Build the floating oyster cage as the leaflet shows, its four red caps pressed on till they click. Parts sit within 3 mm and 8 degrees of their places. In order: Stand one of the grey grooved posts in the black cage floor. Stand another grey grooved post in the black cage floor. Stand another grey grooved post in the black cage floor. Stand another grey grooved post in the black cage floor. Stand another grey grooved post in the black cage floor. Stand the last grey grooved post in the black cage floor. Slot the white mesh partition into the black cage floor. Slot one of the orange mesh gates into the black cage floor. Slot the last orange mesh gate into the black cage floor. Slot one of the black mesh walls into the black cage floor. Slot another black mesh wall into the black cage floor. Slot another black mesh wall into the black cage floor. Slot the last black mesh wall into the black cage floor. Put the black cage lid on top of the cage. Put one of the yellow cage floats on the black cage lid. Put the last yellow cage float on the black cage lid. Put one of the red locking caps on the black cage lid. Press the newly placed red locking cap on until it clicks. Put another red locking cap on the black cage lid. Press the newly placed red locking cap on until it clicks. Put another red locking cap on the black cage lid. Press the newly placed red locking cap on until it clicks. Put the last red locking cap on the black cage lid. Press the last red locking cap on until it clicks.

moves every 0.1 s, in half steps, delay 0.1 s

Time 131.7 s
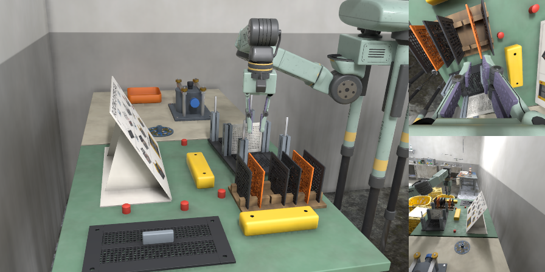C521 R535593498500600501400500502020e541553586

R501560439498466501500
R500552449498472501500
R500538466500482500500
R501524483500490500500
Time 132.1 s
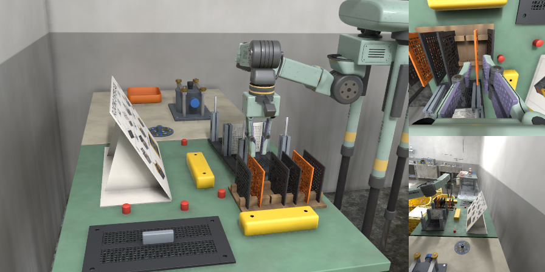C521 R535604488500600501402501482020e541559576

R500508494498496501500
hold
hold
R500510500
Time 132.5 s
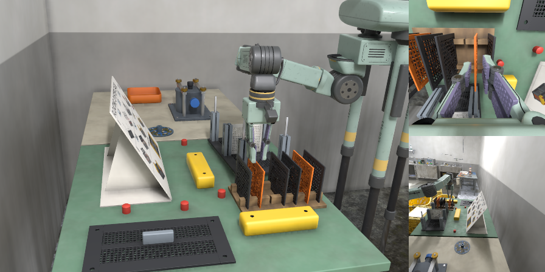C521 R535605487500600500402500480020e540560576

R500522500
R500536500498500501500
R500542500
R500536500
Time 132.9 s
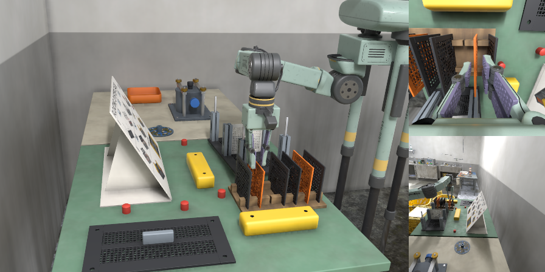C521 R536612487500600499402500480020e539563577

R500524500
hold
hold
R500500500
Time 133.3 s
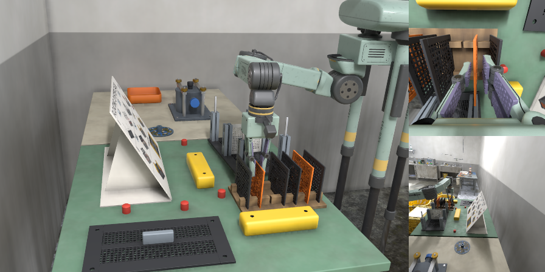C521 R536615487500600499402500480020e539564577

R500500500500500500480
hold
hold
hold
hold
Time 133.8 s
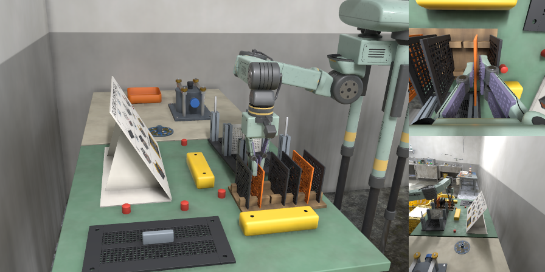C521 R536615487500600499402500480004e539564577

hold
hold
hold
R500492500
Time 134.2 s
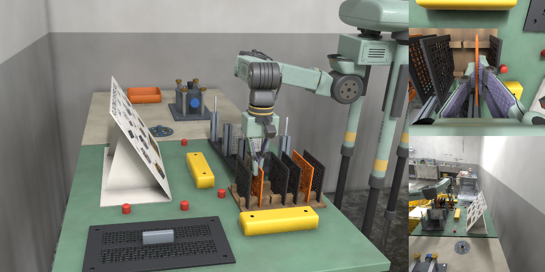C521 R536615487500600499402500480003e539564577

R500478500
R501456502
R501434504500502500500
R500414506
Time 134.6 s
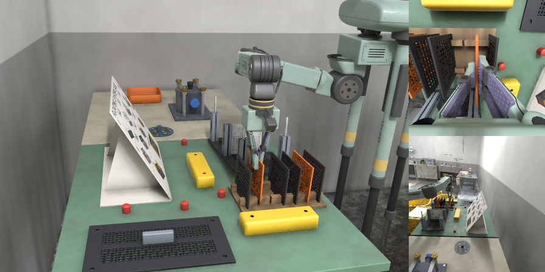C521 R536607487500600499402500480003e540560577

R499398509502504499500
R499392511502504499500
R500388513500506500500
R499390517501506502500
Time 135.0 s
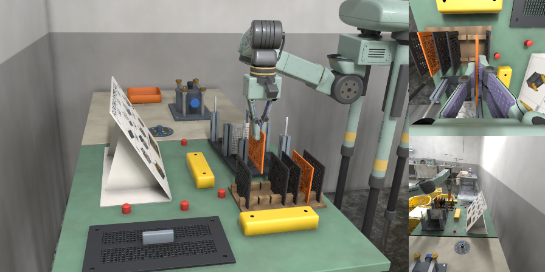C521 R535585489500600499401500483003e544549576

R497400518501506502500
R497418528502512499500
R495442550502520499500
R492466574500528500500
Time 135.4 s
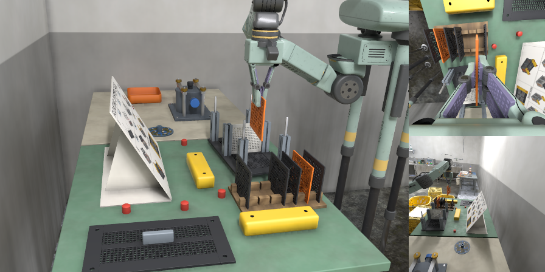C521 R535567496500600500400500492003e548541578

R489482590500534500500e492494585
R489490596499538498500
R490494598501540497500
R490494598502540499500
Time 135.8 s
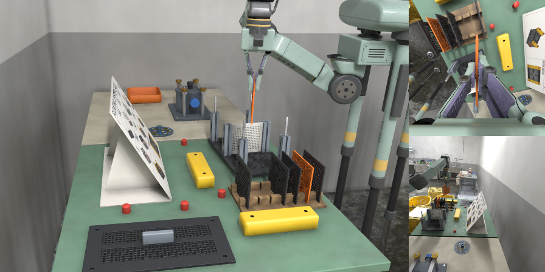C521 R533564515500600499402500519003e547539598

R490494598502538499500
R490494598502538499500
R489494596501538497500
R489492596501540497500
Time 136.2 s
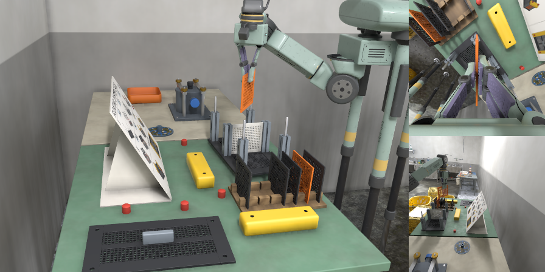C521 R531563536499600500411500545003e551538617

R491492595501538497500
R490492598502538499500
R490494600502538499500
R490494598500540500500
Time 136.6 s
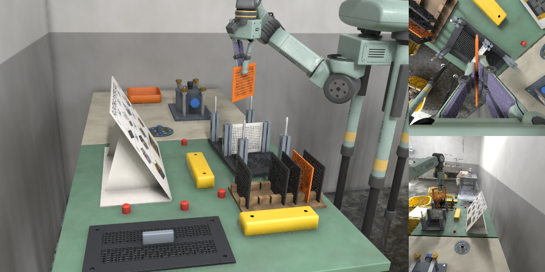C521 R529561556500600500427500568003e558537633

R490494598500540500500
R491492595502538499500
R490492598502538499500
R490496598502538499500
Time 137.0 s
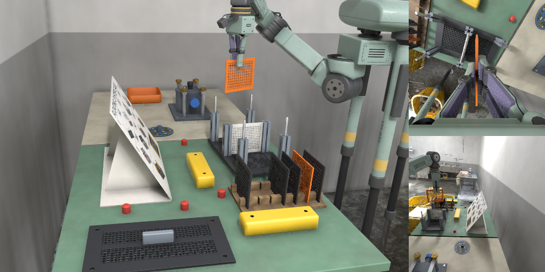C521 R527560577500600500449500586003e568538647

R489504596500538500500
R492516580500532500500
R493532557500522500500e525524538
R496538533502512499500e510524524
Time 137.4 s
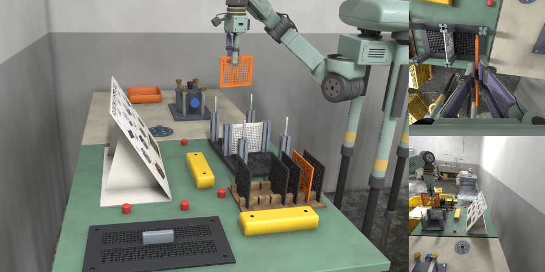C521 R526563594500600499470501595003e577541658

R498534513
R501520502
hold
hold
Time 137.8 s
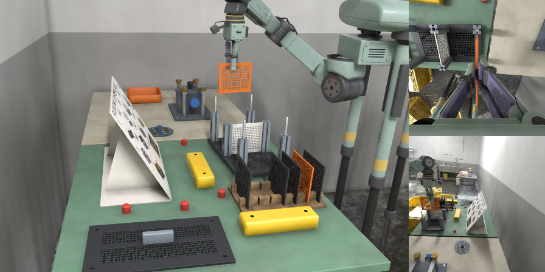C521 R525568596500600500472500596003e577544660

hold
R498512501
R497528499
R498548501
R498558501
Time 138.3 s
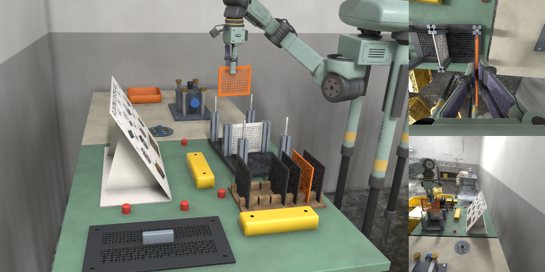C521 R525573596500600500472500596003e577546661

R500560500
R500552500
R500538500
R500522500
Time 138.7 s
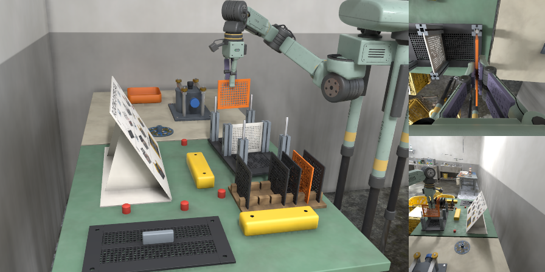C521 R525584596500600500472500596003e577551664

R500514500
R500510500
R500506500
hold
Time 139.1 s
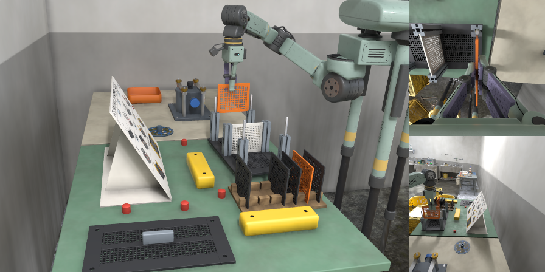C521 R525587596500600500472500596003e577553664

hold
R500514500
R500530500
R500548500
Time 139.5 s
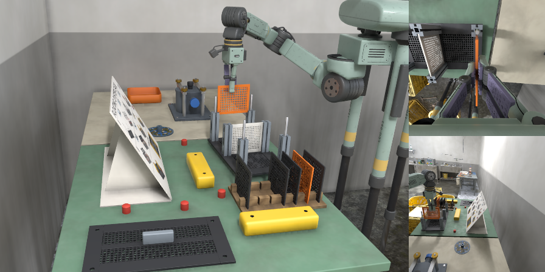C521 R525590596500600500472500596003e577554665

R500560500
R500566500
R500568500501502502500
R500564500
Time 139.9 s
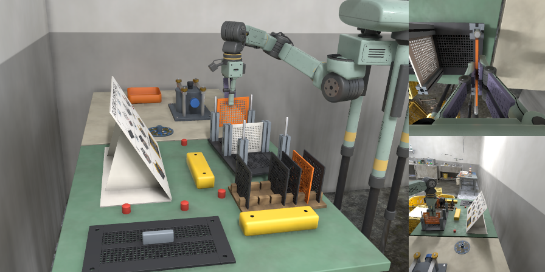C521 R525603596500600500473500596003e577560667

R502558499
R500544500
R500524500
R500510500
